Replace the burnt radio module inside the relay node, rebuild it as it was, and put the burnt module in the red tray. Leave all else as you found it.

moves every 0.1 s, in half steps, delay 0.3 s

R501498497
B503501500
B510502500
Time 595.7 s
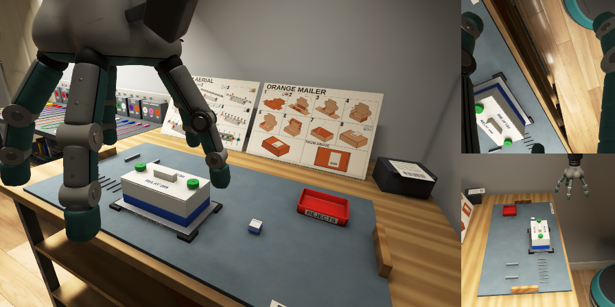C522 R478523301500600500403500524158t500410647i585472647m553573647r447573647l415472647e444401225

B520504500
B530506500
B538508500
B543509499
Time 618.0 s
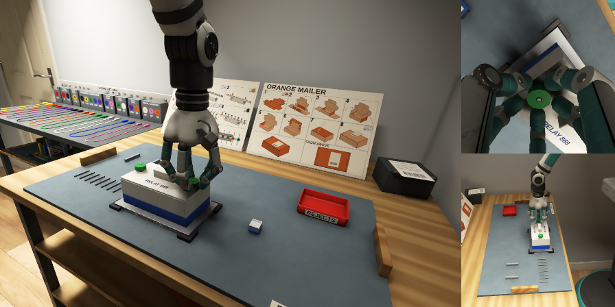C522 R484558352500600500418500558032t500476646i523493646m514519646r486519647l477492647e457416293

R501500497500602500500
R499498498500602500500
R499498498500602500500
R501498497500602500500
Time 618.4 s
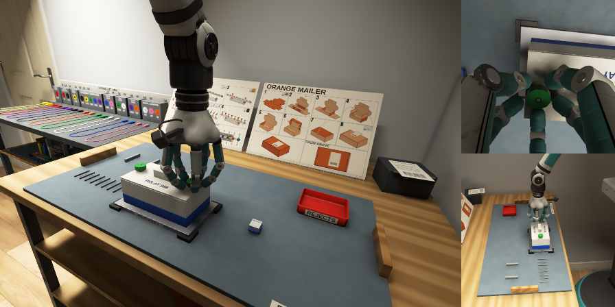C522 R484558352500600500482500598033t500475647i523492647m514519647r485519647l477492647e457416293

R501498497500602500500
R501498497502602499500
R499498498502602499500
R499498498500602500500
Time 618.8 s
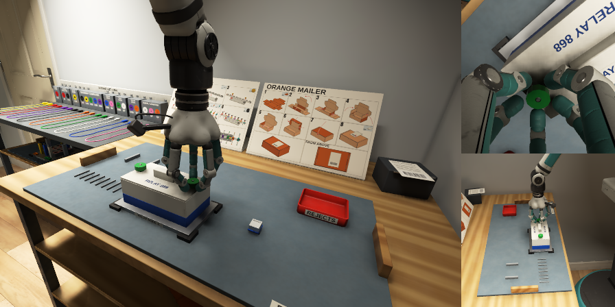C522 R484558352500600499556501583033t500475647i523492647m514519647r485519647l477492647e457416293

R501498497500602500500
R501498497500602500500
R501498497500602500500
R501500497500602500500
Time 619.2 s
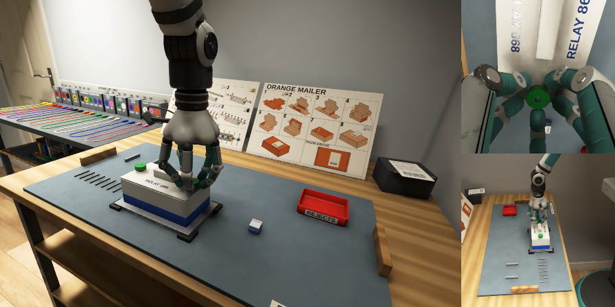C522 R484558352500600500598500520033t500475647i523492647m514519647r485519647l477492647e457416293

R499500498500602500500
R500498500502602499500
R501498497502602499500
R501498497500602500500
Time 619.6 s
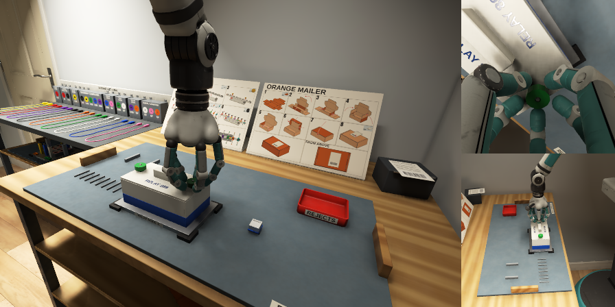C522 R484558352500600499584500445033t500475647i523492647m514519647r485519647l477492647e457416293

R499498498500602500500
R499498498500586500500
R501498497500564500500
R501498497500538500500
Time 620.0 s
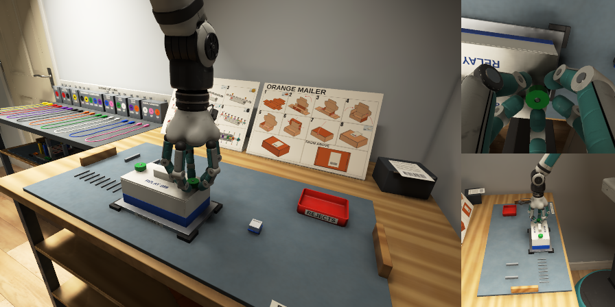C522 R484558352500600500521500402033t500475647i523492647m514519647r485519647l477492647e457416293

R499498498500516500500
hold
hold
R501500497500496500500t500501500i499501500m499499500r501500500l501501500
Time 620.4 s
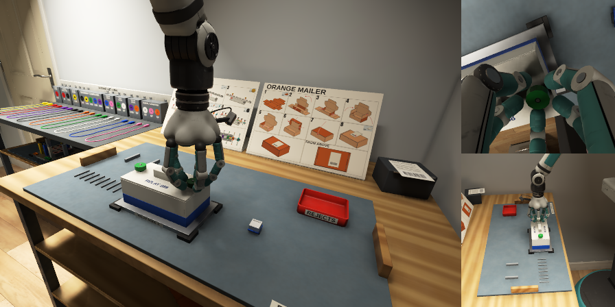C522 R484558352500600500480500402033t500475647i523492647m514519647r485519647l477492647e457416293

R501500497500494500500t500505500i495502500m497497500r503497500l504502500
R501498497500494500500t500505500i495502500m497496500r503496500l505502500
R501498497500490500500t500506500i494502500m497496500r503496500l505502500
R501498497500480500500t500506500i494502500m497496500r503496500l505502500
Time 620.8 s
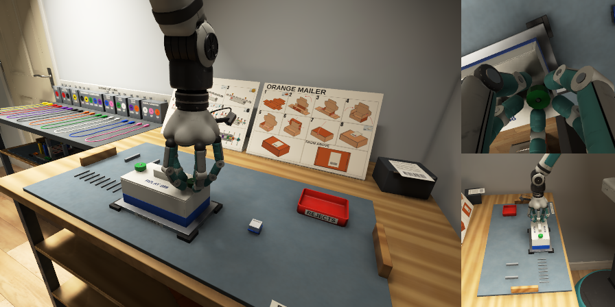C522 R484558352500600500481500402032t500476647i523493647m514519647r486519647l477492647e457416293

R501498497500464500500t500504500i494502500m497495500r503496500l501500500
R501498497500436500500t500503498i495501497m497496497r503496498l505502497
R501500497500412500500t500508495i489503493m493490493r507491493l512505493
R499500498500400500500t500513492i483505489m490486489r511486489l519507489
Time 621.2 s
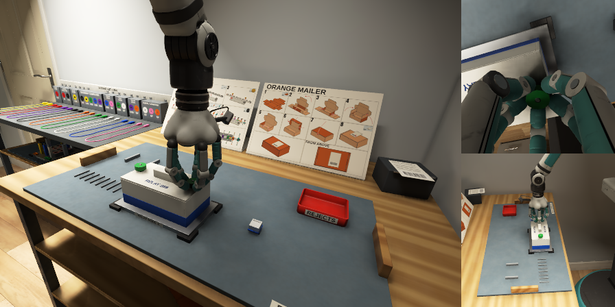C522 R484557352500600500493500400022t500482648i518495648m511516648r488516647l481494648e457416293

R499498498501398502500t500514492i482505488m490485489r512486489l519508488
R501498497501398502500t500513493i482504489
R501498497500398500500t500512493m489486490l518507489
R501496497502396499500
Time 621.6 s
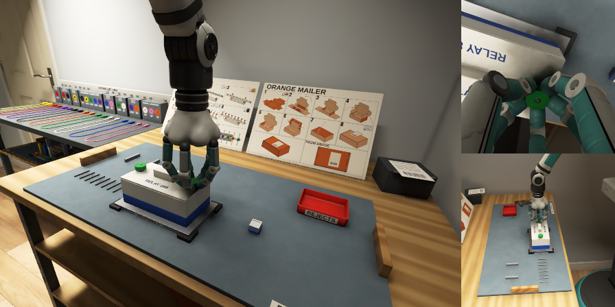C522 R484558352500600499556499417019t500483646i516496647m510514646r489514646l483494647e457417293

R501498497500396500500
R501498497500398500500
R501498497500398500500
R503498497500398500500i482503489l517509489
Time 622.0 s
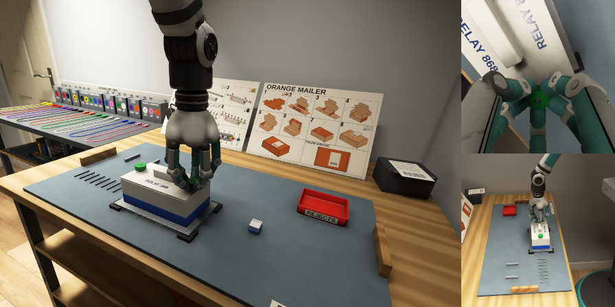C522 R484558352500600500598500481019t500483646i516495646m510514646r489514646l483493646e457416293

R503498497500398500500
R501498497500398500500
R501498497500396500500
R501498497500396500500
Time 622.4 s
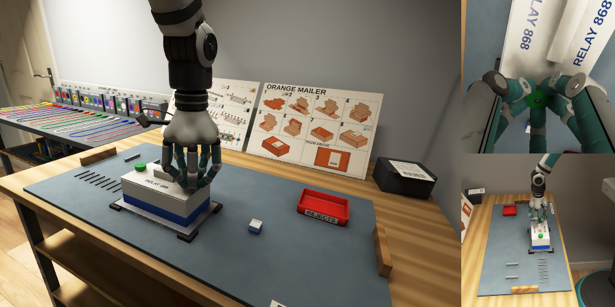C522 R484558352500600500584500555019t500483646i516495646m511514646r490514646l483494646e457416293

R503498497500398500500
R504498499500398500500
R502498499500398500500
R502498499500398500500m487487490r510486490l517507490
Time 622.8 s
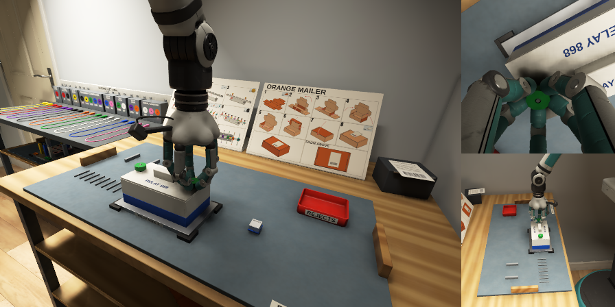C522 R484558352500600500521500598019t500483646i516495646m511514646r490514646l483494646e457416293

R502498499500398500500
R502498499500398500500
R502498499500396500500
R502498499500396500500
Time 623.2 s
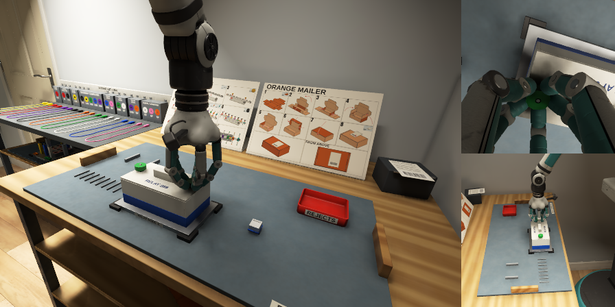C522 R484558352500600500447500584019t500483646i516495646m511514646r490514646l483494646e457416293

R502498499500398500500
R502498499500398500500
R501498497502398499500
R501498497502398499500
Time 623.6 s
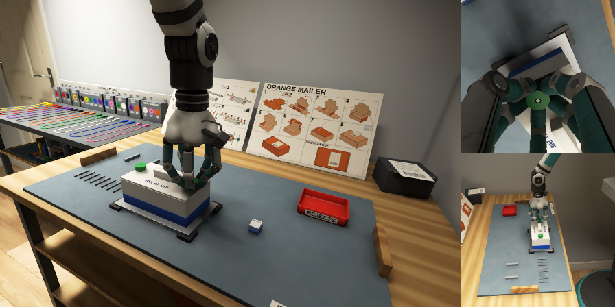C522 R484558352500600500403500522019t500483646i516495646m511514646r490514646l483494646e457417293

R501498497500400500500
R499498498500418500500i482502490r510485490
R499498498500442500500
R501498497500470500500t500510495i484501492m489489492r509488492l515507492
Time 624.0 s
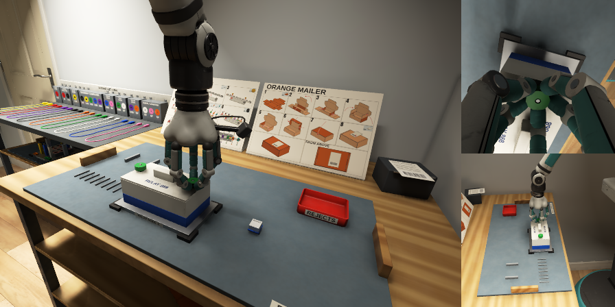C522 R484558352500600500415500448019t500483646i516495646m510514646r489515646l483494646e457416293

Rt500508496i487500493m491492493r508490493l512506493
hold
R499498498500500500500
Rt500506497i490500495m493493495r506492495l510505495
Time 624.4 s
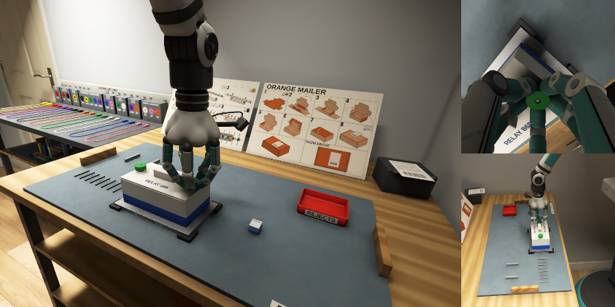C522 R484558352500600500439500421019t500483646i516495646m510514646r489514646l482494647e457416293

Rt500502499i496500499m497498499r502497499l503502499
R501496497500504500500t500499500i500499500m500500501r499500500l499500500
R501498497500512500500i501500500m500501500
R499498498500522500500r500501499
R499498498500540500500t500499499i501500499m500501499r500501499l499500499
R501498497500558500500t500497499i503499499m501502499r498502499l497499499
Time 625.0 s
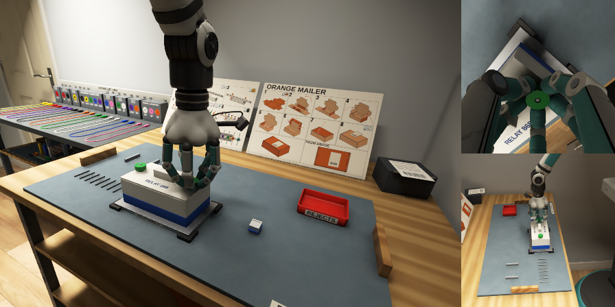C522 R484557352500600500437500422022t500481647i518494647m511515647r488516647l481493647e457416293

R501498497500578500500t500495499i505498499m502504499r497504500l496498500
R501498497500594500500t500496500i504498500
R500498500502600499500i503499501m502502501
R500498500502602499500t500499501m501501501l499500500
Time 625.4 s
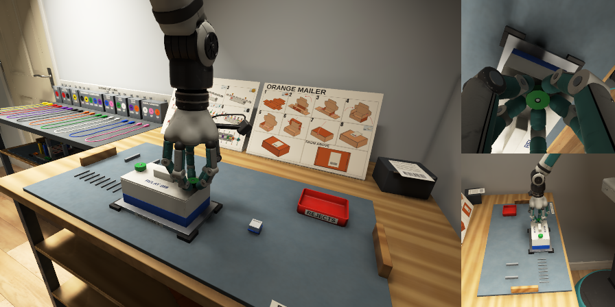C522 R484557352500600500414500449026t500479646i520494646m512517646r487517646l479493646e457416293

R499498498500602500500
R500500496500602500500
R501500497500602500500r500500501
R501498497500602500500
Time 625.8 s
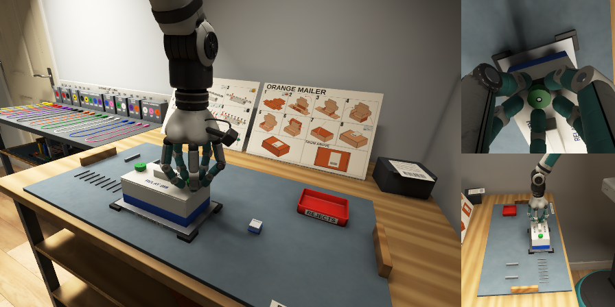C522 R484557352500600500403500523033t500475646i523492647m514520647r485520646l477492646e457416293

R501498497500602500500
R499498498500602500500
R499498498500602500500
R501498497500602500500
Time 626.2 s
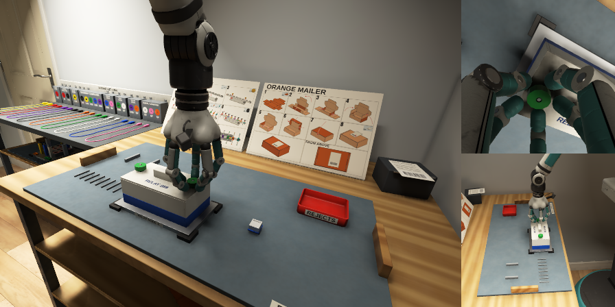C522 R484557352500600500446500584034t500475647i523492647m514520647r485520647l477492646e457416293

R501498497501602502500
R501498497502602499500
R501498497500602500500
R499498498500602500500
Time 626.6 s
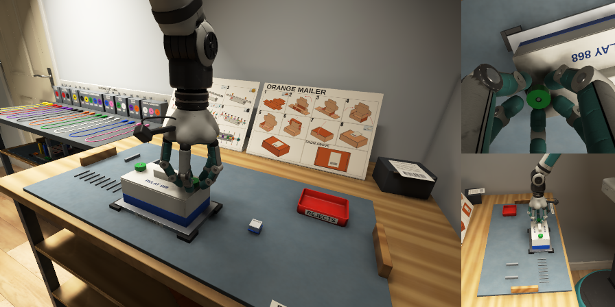C522 R484557352500600499521500598034t500475647i523492647m514520647r485520647l477492646e457416293

R499500498500602500500
R499498498502602499500
R501498497502602499500
R501498497500602500500
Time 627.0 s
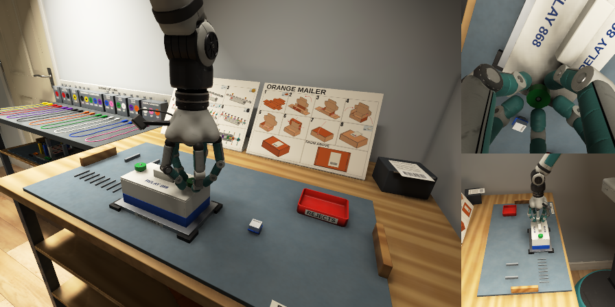C522 R484557352500600500583500555034t500475647i523492647m514520647r485520647l477492646e457416293

R501498497500602500500
R501498497500602500500
R499498498500602500500
R499500498500602500500
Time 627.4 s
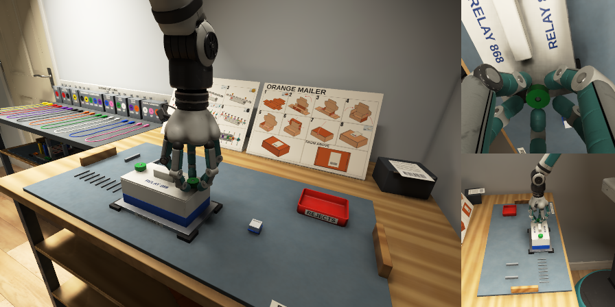C522 R484557352500600500598500481034t500475647i523492647m514520647r485520647l477492646e457416293

R500500500502602499500
R502498499502602499500
R501498497500602500500
R500498496500588500500
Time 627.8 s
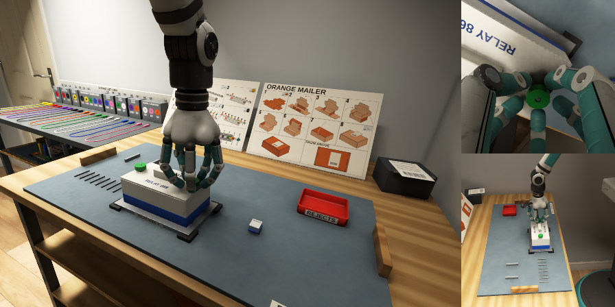C522 R484558352500600500557500418034t500475647i523492647m514520647r485520647l477492646e457416293

R499498498500566500500
R499498498500538500500
R501498497500514500500
R501498497
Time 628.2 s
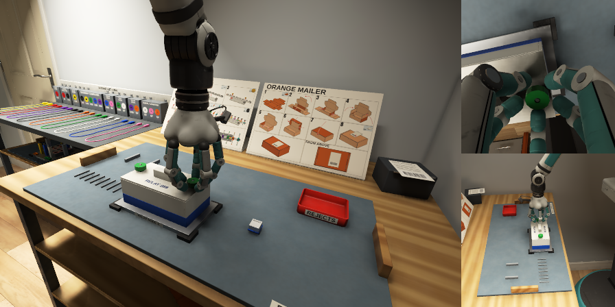C522 R484557352500600500491500400034t500475647i523492647m514520647r485520647l477492646e457416293

hold
Rt500501500i499500500r501499500
R499498498500498500500t500505500i496501500m497497500r503496500l504501500
R499498498500496500500t500505500i495502500m497496500r504495500
R499498498500494500500t500505500i495502500m497496500r504495500l504502500
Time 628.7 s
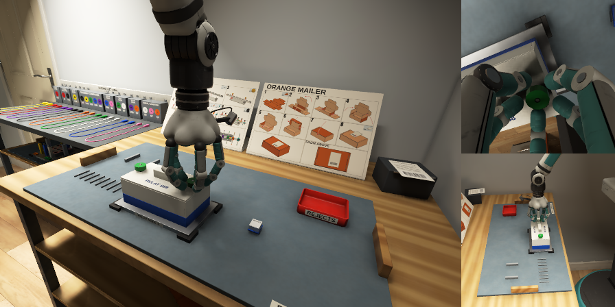C522 R484557352500600500479500402034t500475647i523492647m515520647r485520647l477492646e457416293

R501498497502492499500t500505500i495502500m497495500r504495500l505502500
R501498497502482499500t500501500i494502500m497495500r501498499l505502500
R501500497500470500500i496501500m500499500l505502500
R501500497500446500500t500506497i494502496m497495496r505493496l505502497
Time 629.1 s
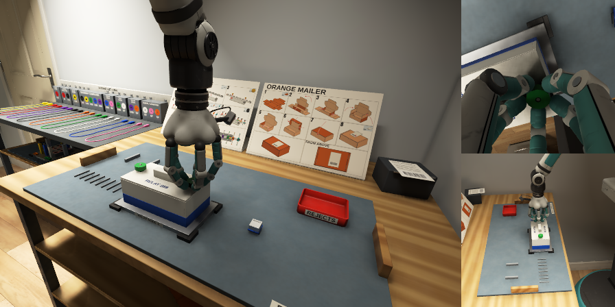C522 R484557352500600500483500401024t500480647i519494647m512516647r489516648l480494647e457416293

R499500498500418500500t500511495i488504493m493489493r510488493l511504493
R501500497500402500500t500515493i482505489m489483489r514483489l517506489
R501498497500398500500t500515492i481505488m489483489r513483488l517506489
R501498497500398500500
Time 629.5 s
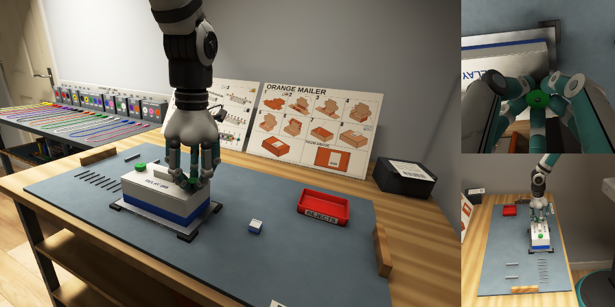C522 R484557352500600500515500401021t500481647i517495647m510516647r489515647l483494647e457416293

R502498499500396500500m491484489l516507490
R502498499500396500500
R501498497500398500500
R501498497500398500500
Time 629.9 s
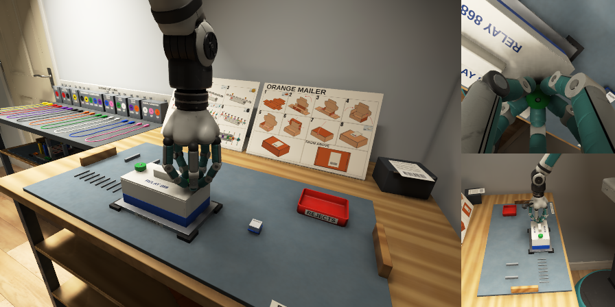C522 R484557352500600500580500440019t500482647i516495647m509515646r490514647l484494646e457416293

R502498499500398500500
R502498499500398500500
R501498497500398500500m492483490l515508490
R501498497500398500500
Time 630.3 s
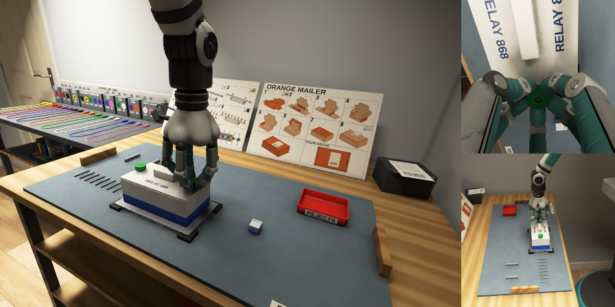C522 R484557352500600500599500514019t500482647i516495647m509515646r490514647l484494646e457416293

R501498497500396500500
R502498499500396500500
R500498500500398500500
R499498498500398500500
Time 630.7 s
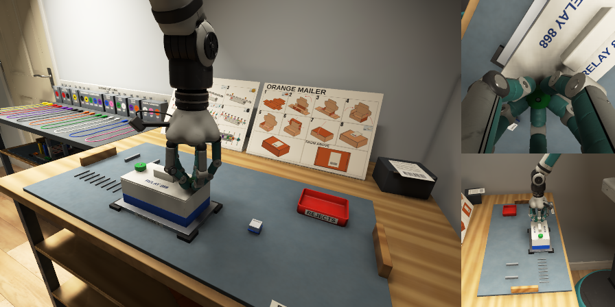C522 R484557352500600500561500579019t500482647i517495647m510515646r490514647l484494646e457416293

R501498497500398500500
R501498497500398500500
R501498497500398500500
R501498497500396500500
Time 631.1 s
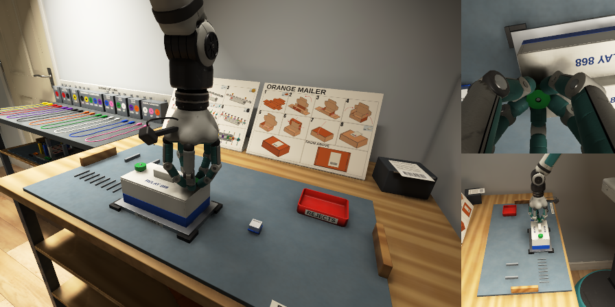C522 R484557352500600500488500599019t500482647i517495647m510515647r490514647l484495646e457416293

R499498498500396500500
R499498498502398499500
R501500497502398499500
R501500497500398500500r511484489
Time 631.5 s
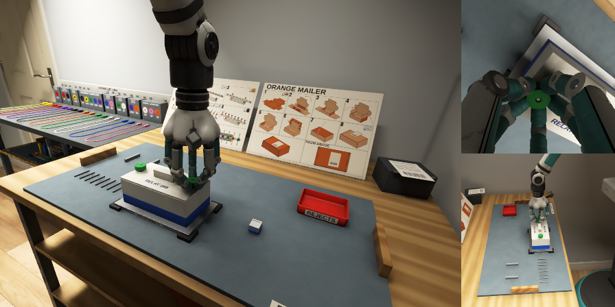C522 R484557352500600500422500562019t500482647i517495647m510515647r490514647l484495646e457416293

R501498497500398500500
R501498497500398500500
R501500497500398500500
R501500497500412500500
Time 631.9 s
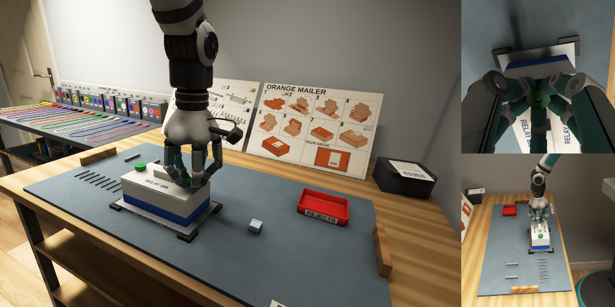C522 R484557352500600500401500490019t500482647i517495647m510515647r490514647l484495646e457416293

R501498497500434500500
R501500497502462499500
R501500497502486499500
Rm492482489r510483489
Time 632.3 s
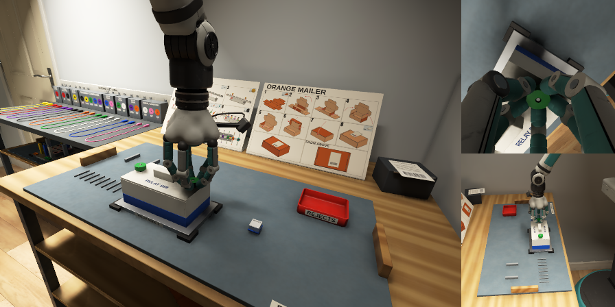C522 R484557352500600500430500428019t500482647i516495647m510515647r490514647l484495646e457416293

hold
Rt500513493i483505490m492484490r509485490l514506492
R501498497t500506497i492502496m496493496r504493496l506503497
R501498497500502500500t500499500i500501500m500500501r501500500l500501500
R501498497500508500500i501500500m501500500r500501500l499500500
R501498497500518500500m501500500
R501500497500534500500t500500499i501500499m500500499r500500499l500500499
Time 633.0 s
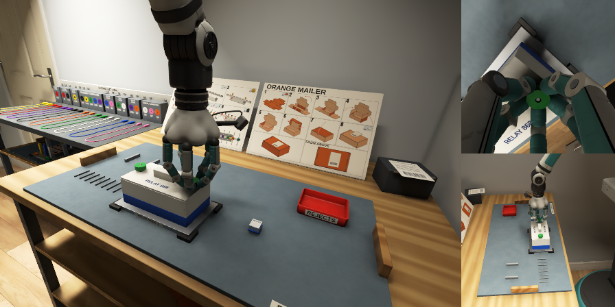C522 R484557352500600500439500421020t500482647i517495647m510515647r490515647l483495646e457416293

R501500497500552500500t500498499i502500499m501502499r499501499l499499499
R500498500500574500500t500494499i506498499m503505499r495504499l495498499
R500498500500590500500t500495500m503504500r495504499l494497500
R501498497500598500500i503499500
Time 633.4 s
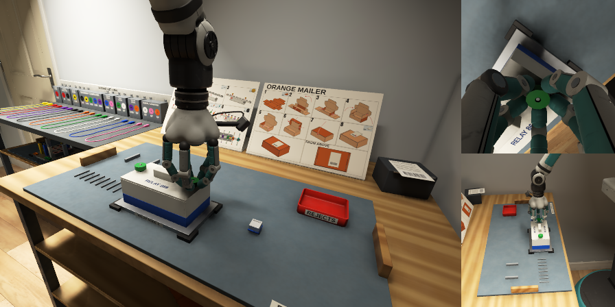C522 R484557352500600500428500431023t500480647i518494647m512516647r490517648l481495647e457416293

R501498497502602499500r499501500l499499501
R501498497502604499500t500501500
R499498498500602500500
R499498498500602500500
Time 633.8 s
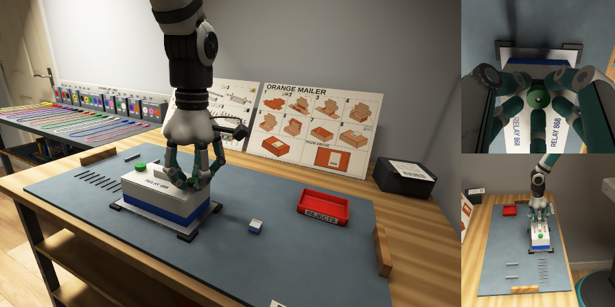C522 R484557352500600500401500488034t500475646i523493646m514520646r485520646l476492646e457416293

R499498498500602500500
R501498497501602502500
R501498497501602502500
R501498497500602500500
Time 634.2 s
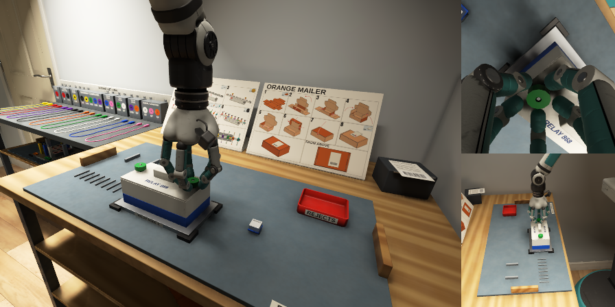C522 R484557352500600500421500561033t500476646i523493646m514520646r485521646l476492647e457416293

R499498498500602500500
R499500498500602500500
R501500497500602500500
R501498497500602500500
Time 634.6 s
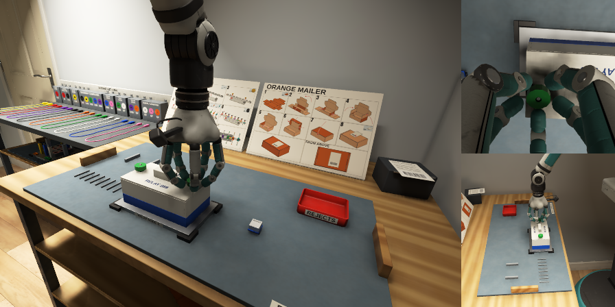C522 R484557352500600500486500599033t500476646i523493646m514520646r485521646l477492647e457416293

R501498497500602500500
R501498497500602500500
R500498500500602500500
R500498500502602499500
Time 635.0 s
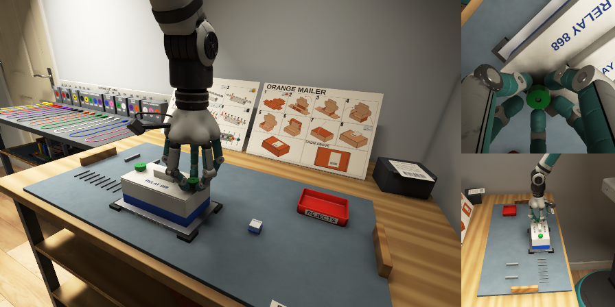C522 R484557352500600500560500580033t500476646i523493646m514520646r485521646l477492647e457416293

R501498497502602499500
R500498496500602500500
R501498497500602500500
R499498498500602500500
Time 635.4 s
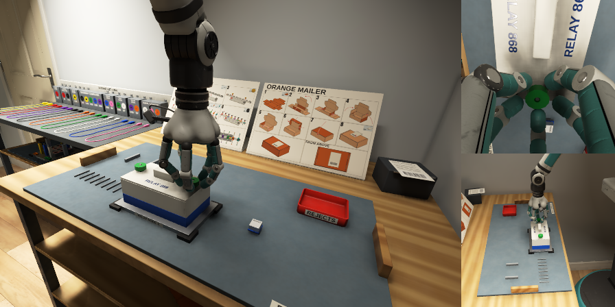C522 R484557352500600500599500516033t500476646i523493646m514520646r485521646l477492647e457416293

R499498498500602500500
R501498497500602500500
R501500497502602499500
R501500497502602499500
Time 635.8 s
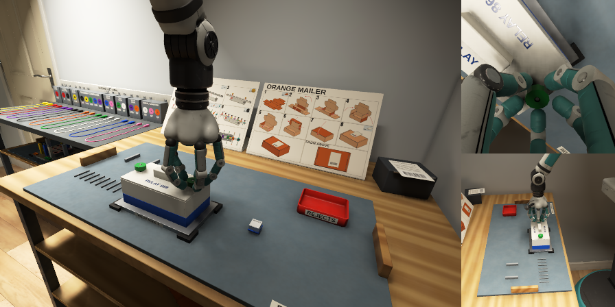C522 R484557352500600500581500442033t500476646i523493646m514520646r485521646l477492647e457416293

R499498498500592500500
R499498498500572500500
R499498498500546500500
R501498497500520500500
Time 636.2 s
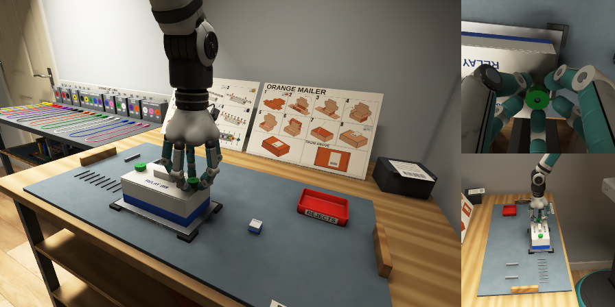C522 R484557352500600500517500402033t500476646i523493646m514520646r485521646l477492647e457416293

R501498497500506500500
hold
hold
R499498498500496500500t500503500i498501500m499498500r501498500l503501500
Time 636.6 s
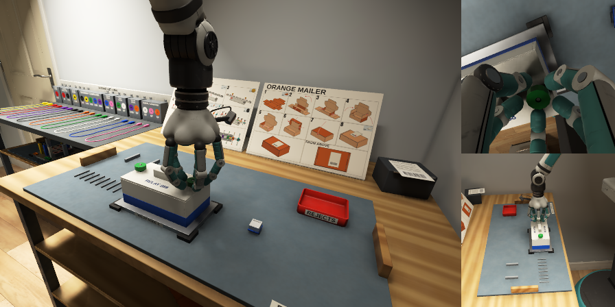C522 R484557352500600500480500402033t500476646i523493646m514520646r485521646l477492647e457416293

R499498498500494500500t500504500i496501500m497496500r503496500l505502500
R501498497500494500500t500505500
R501498497500490500500t500505500i496501500m497496500r503496500l505502500
R502498499500480500500t500504500i496501500m497496500r503496500l505502500
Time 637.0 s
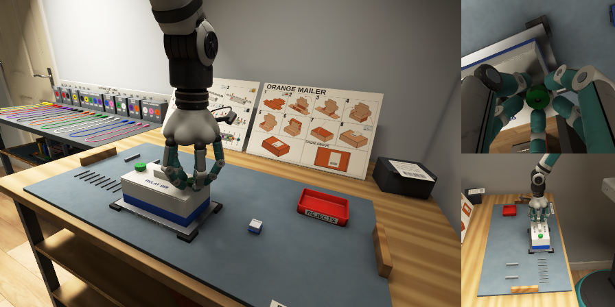C522 R484557352500600500480500402032t500477646i523493646m514520647r485520646l477492647e457416293

R501500497500464500500t500499500i496501500m497496500r503496500l503501500
R501500497501436502500i496501500m500499499r500500499l500500499
R501500497501412502500t500504498i497501498m498496497r503496497l506502497
R499500498502400499500t500511495i491503494m494491494r507491494l512505493
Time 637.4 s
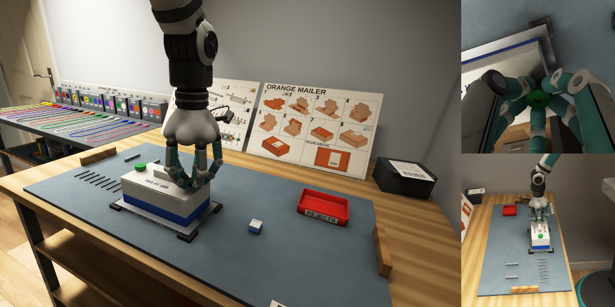C522 R484557352500600500489500401023t500482647i519494646m511516647r488516647l482494647e457416293

R499498498502398499500t500514493i484505490m490485490r512485490l519507489
R501498497500398500500t500514493i483505490m489483489r512484489l520507489
R501498497500396500500l519506489
R501498497500396500500i484506491
